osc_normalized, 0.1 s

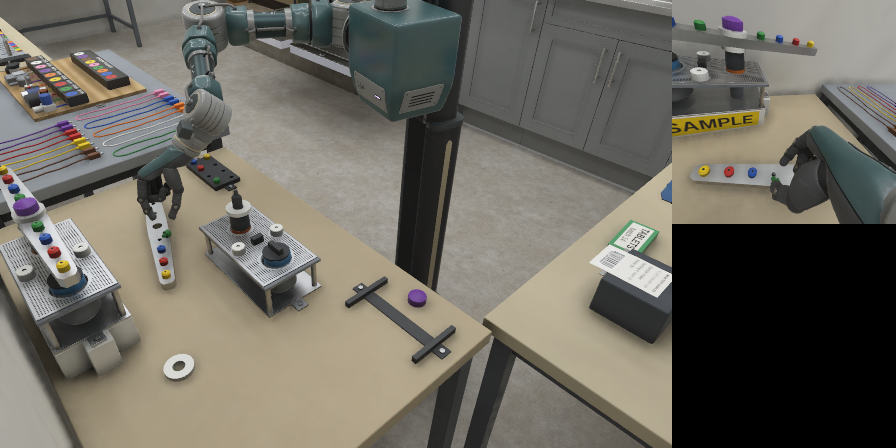R 608 55 875, 16 35 -92, 90 -44 -1, 11, tips 15 29 124, 16 67 125, 6 43 73, -10 40 66, -22 39 59. Base. Camera 666 937 1458, -36 -71 -60, -89 46 -1

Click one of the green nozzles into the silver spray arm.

[-0.001, -0.002, -0.011, 0.044, -0.031, -0.092, 1.00, 0.000, -0.014, 0.002, -0.002, 0.015, 0.003, 0.000, 0.000, 0.000, 0.000, 0.000, 0.000, 0.000, 0.000, 0.000, 0.000, 0.000, 0.000]
